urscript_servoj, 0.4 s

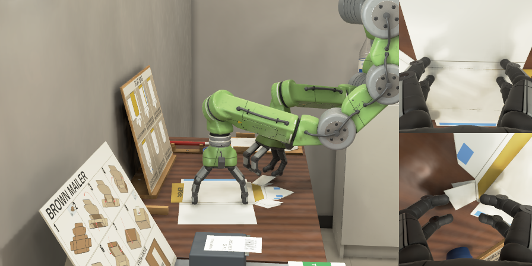R joints -33 -48 68 79 26 -101 22, 374 -35 24, 26 6 -96, 71 66 23, 46, tips 19 -32 131, 18 30 130, -18 30 130, -18 -30 131. L joints -5 -6 37 74 131 133 -38, 484 159 15, 0 0 -100, 99 10 0, 120, tips 18 68 147, 18 -68 147, -18 -67 147, -18 69 147. Torso joints 728. Base. Camera 359 1881 617, 10 -97 -24, -99 -10 0
servoj([-0.5769, -0.8447, 1.1868, 1.3757, 0.4477, -1.7614, 0.3840]) # right
rq_move(162) # right
set_thumb([0.019, -0.032, 0.131]) # right
set_index([0.018, 0.030, 0.130]) # right
set_middle([-0.018, 0.030, 0.130]) # right
set_ring([-0.018, -0.030, 0.131]) # right
servoj([-0.0915, -0.0965, 0.6428, 1.2854, 2.2922, 2.3176, -0.6559]) # left
rq_move(12) # left
set_thumb([0.018, 0.068, 0.147]) # left
set_index([0.018, -0.068, 0.147]) # left
set_middle([-0.018, -0.067, 0.147]) # left
set_ring([-0.018, 0.069, 0.147]) # left
set_torso([0.728])
set_base([0.000, 0.000, 0.0000])

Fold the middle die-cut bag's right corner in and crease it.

servoj([-0.6070, -0.7592, 1.2600, 1.2701, 0.4987, -1.9076, 0.4723]) # right
rq_move(171) # right
set_thumb([0.019, -0.027, 0.130]) # right
set_ring([-0.018, -0.029, 0.130]) # right
servoj([-0.0941, -0.0952, 0.6319, 1.2848, 2.2976, 2.3040, -0.6421]) # left
set_middle([-0.018, -0.064, 0.148]) # left
set_ring([-0.018, 0.066, 0.148]) # left
set_base([0.000, 0.000, -0.0002])
